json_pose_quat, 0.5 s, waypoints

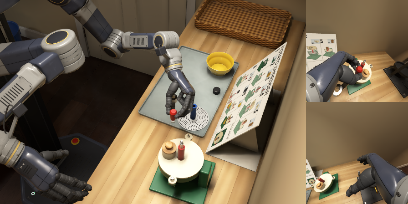R 525 -319 1219, 31 59 -74, 88 -47 -1, 96, tips 15 -12 123, 21 106 124, 4 106 125, -13 107 122, -28 104 102. L 602 59 1061, -1 -74 -67, -100 -2 3, 15, tips 15 -31 124, 24 -61 125, 5 -61 125, -10 -43 56, -22 -42 50. Base. Camera 917 -597 1997, -33 55 -77, 87 48 -3
{"right": {"position": [0.525, -0.319, 1.219], "rotation": [0.187, -0.800, -0.480, -0.307], "gripper": 0.096, "thumb": [0.015, -0.012, 0.123], "index": [0.021, 0.106, 0.124], "middle": [0.004, 0.106, 0.125], "ring": [-0.013, 0.107, 0.122], "little": [-0.028, 0.104, 0.102]}, "left": {"position": [0.602, 0.059, 1.061], "rotation": [0.295, 0.658, -0.634, 0.279], "gripper": 0.015, "thumb": [0.015, -0.031, 0.124], "index": [0.024, -0.061, 0.125], "middle": [0.005, -0.061, 0.125], "ring": [-0.010, -0.043, 0.056], "little": [-0.022, -0.042, 0.050]}, "base": [0.000, 0.000, 0.000]}

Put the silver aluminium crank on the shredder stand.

{"right": {"position": [0.525, -0.320, 1.219]}, "left": {"position": [0.684, -0.081, 1.086], "rotation": [0.322, 0.578, -0.713, 0.231], "gripper": 0.000, "thumb": [0.018, -0.058, 0.114], "index": [0.021, -0.046, 0.120], "middle": [0.005, -0.049, 0.119], "little": [-0.021, -0.041, 0.051]}}
